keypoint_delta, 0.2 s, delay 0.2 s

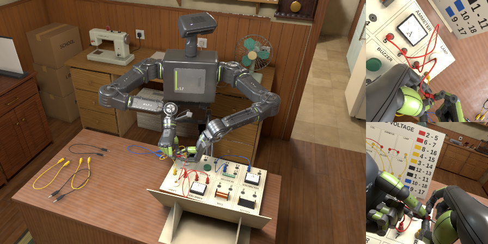R -22 916 1008, 29 91 -29, -40 -16 -90, 3, tips 17 32 108, 21 56 107, 7 45 62, -10 43 56, -22 42 51. L -3 900 1005, -91 33 24, -27 -93 25, 0, tips 13 -37 124, 16 -58 126, 6 -45 63, -10 -43 56, -22 -42 51. Base. Camera 1827, 1 58 82, 100 -1 0

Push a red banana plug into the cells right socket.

R500500500504502510495499489t500493500i498509501m500498508r500499506l500498504 L500500500500500501500500501t505476490i504523490m500500500r500499500l501500500 B500500500
